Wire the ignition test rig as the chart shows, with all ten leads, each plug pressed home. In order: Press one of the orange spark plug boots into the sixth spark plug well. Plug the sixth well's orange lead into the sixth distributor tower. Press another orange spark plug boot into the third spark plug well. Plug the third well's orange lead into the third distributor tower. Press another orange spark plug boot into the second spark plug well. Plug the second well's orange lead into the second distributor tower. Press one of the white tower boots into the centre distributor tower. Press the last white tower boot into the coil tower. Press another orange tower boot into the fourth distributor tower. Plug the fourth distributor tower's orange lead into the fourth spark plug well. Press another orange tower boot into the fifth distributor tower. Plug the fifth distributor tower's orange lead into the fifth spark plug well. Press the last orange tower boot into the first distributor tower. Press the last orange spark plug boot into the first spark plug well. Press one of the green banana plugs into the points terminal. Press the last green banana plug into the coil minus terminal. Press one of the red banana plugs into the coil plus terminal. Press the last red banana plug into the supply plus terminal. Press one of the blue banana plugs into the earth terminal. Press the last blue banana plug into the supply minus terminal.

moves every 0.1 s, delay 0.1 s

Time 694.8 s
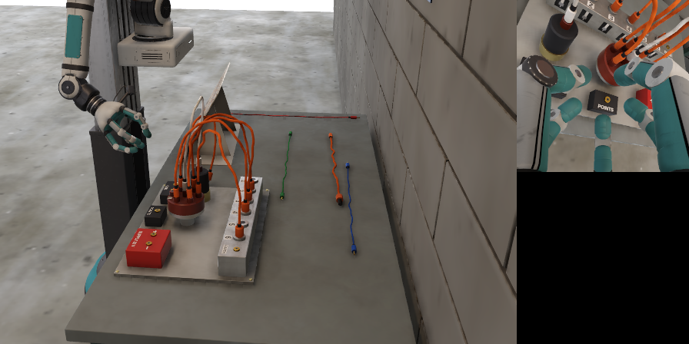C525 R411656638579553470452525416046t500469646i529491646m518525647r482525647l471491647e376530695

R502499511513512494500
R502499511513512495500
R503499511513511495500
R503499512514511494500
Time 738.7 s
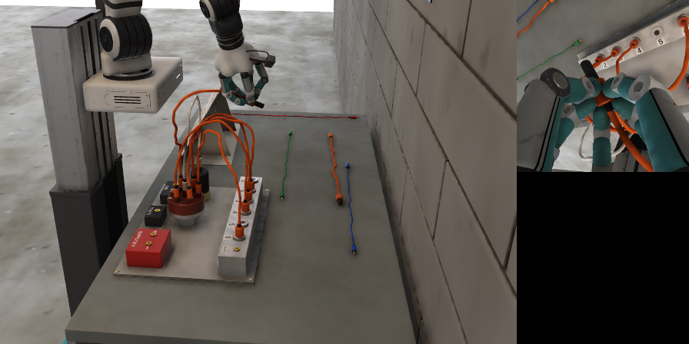C525 R492606584518595527402518500018t500484645i513495647m511514646r489512646l486495646e420495629

R510504507488495514500
R510504507488495514500
R509504507488495513500
R509504507487494513500
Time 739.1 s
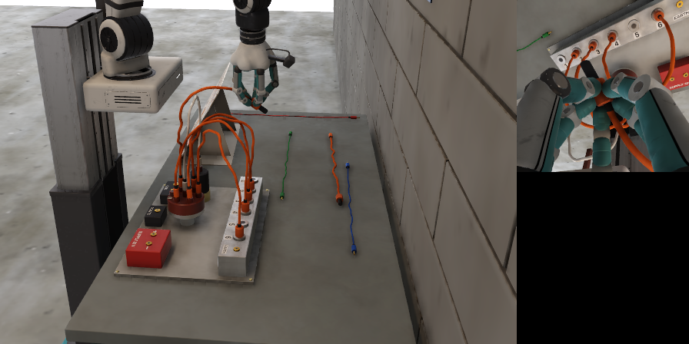C525 R496608586499599512400500491018t500484645i513495647m510514646r489512646l486495646e424496630

R508504507488494514500
R508504507488495514500
R509505506488495513500
R509505507488494514500
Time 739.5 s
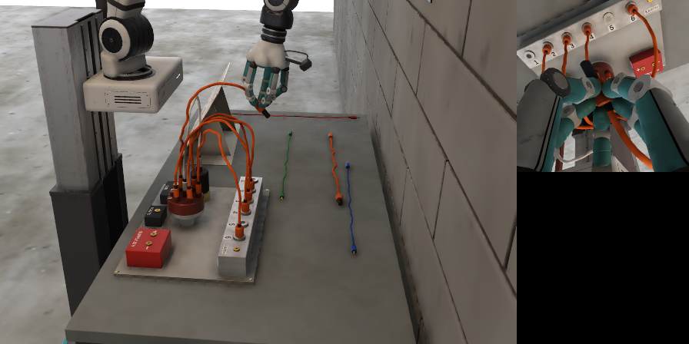C525 R499610589478597493404478485018t500484645i513495647m510514646r489512646l486495646e433498630

R508505507488494514500
R508505507488495513500
R508505507489495512500
R505503504493497508500
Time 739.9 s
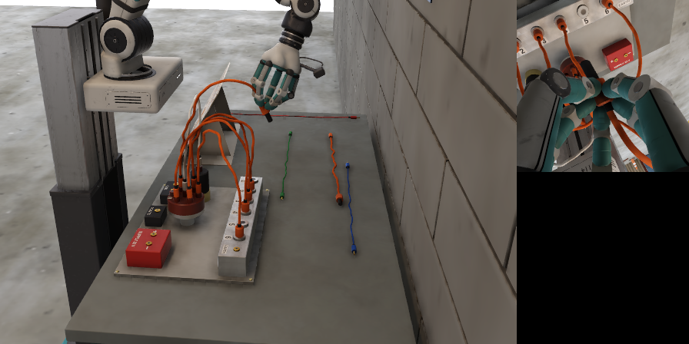C525 R503612591461588474412456484018t500484645i513495646m510514646r489512646l486495646e445503631

hold
hold
hold
hold
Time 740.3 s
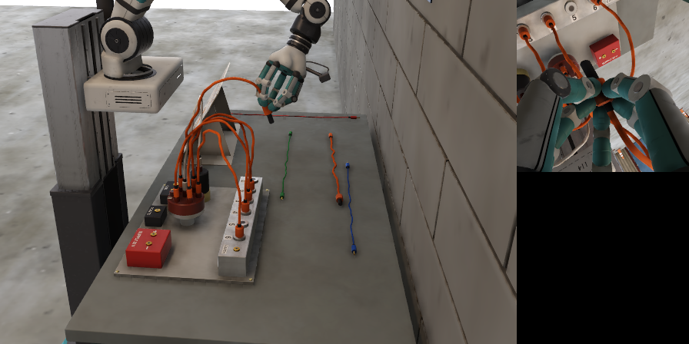C525 R504613592455583467416449485018t500484645i513495646m510514646r489512646l486495646e449505632

hold
hold
R498500499
hold
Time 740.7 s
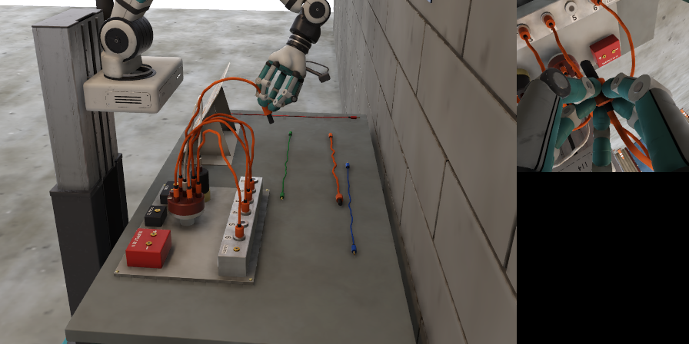C525 R504613592455583467415449485018t500484645i513495646m510514646r489512646l486495646e449505632

hold
R498499499
hold
R494497493500501500500
R485493483500505499500
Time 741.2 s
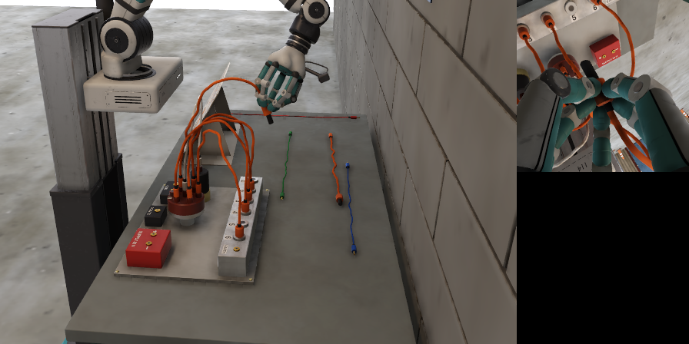C525 R504613592455583468415449485018t500484645i513495646m510514646r489512646l486495646e449505632

R478493475500508499500
R475497472500509500500
R484513477501507503500
R500535488502503507500
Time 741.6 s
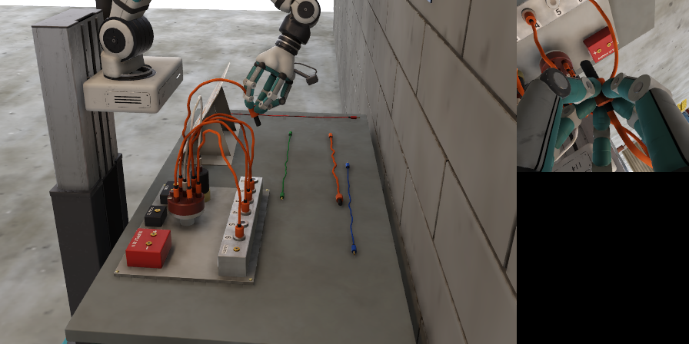C525 R495613581452584474414449495018t500484645i513495646m510514646r489512646l486495646e446504627

R512550497503499509500
R516554500503498509500
R515553501502498508500
R514552501502498506500
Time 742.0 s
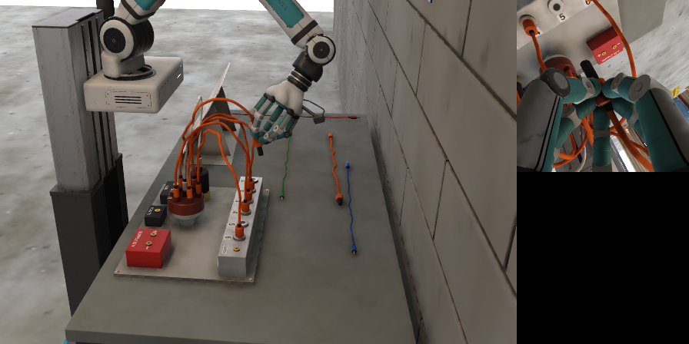C525 R500633580442578477421439492017t500484645i513495646m510514646r489512646l486495646e461515622

R513552502502498505500
R511553501502498504500
R506553500502499504500
R498553498502500505500
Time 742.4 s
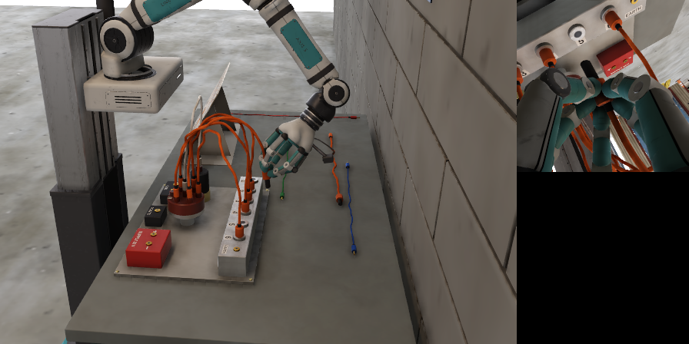C525 R506656580436573478427433488017t500484645i513495646m510514646r489512646l486495646e477534618

R484545496502502506500
R468532493503504507500
R463519493503505506500
R467511494502504505500i492503496
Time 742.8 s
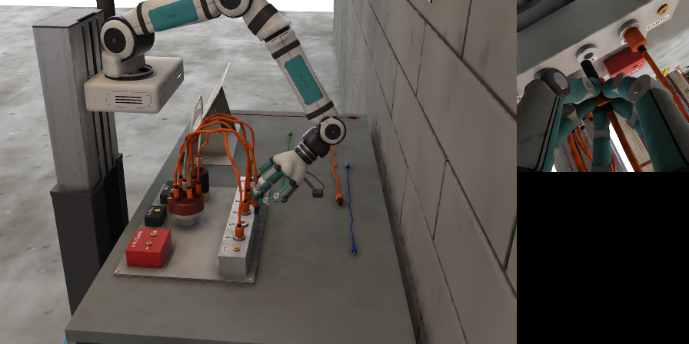C525 R497673579428567483434426488017t500483645i513495646m510514646r489512646l486495646e484550613

R478504496501503503500
R490501498
hold
hold
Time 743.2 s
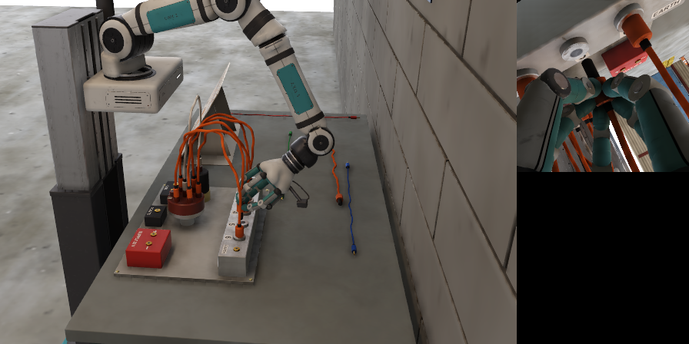C525 R489676577425564487436423490017t500484645i514495647m510514646r489512646l486494646e483552609

hold
Ri490504494m495494496l507504496
Rt500503499m494493496r507494496
R499498501
Rt500503498i489504493r507493495l508504495
